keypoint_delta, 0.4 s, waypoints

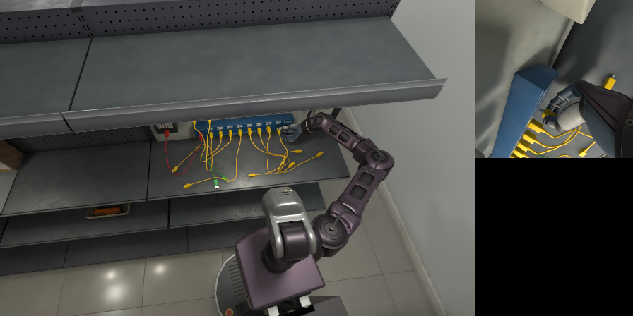R 190 867 645, -96 20 18, 22 97 6, 9, tips 13 28 104, 18 49 106, 4 50 105, -10 45 102, -23 45 92. Base. Camera 2001, -1 87 50, 100 1 0

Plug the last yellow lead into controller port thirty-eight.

R500499505502509500498492499t502521492i499486495m500495498r500497499l500500500 B500500500
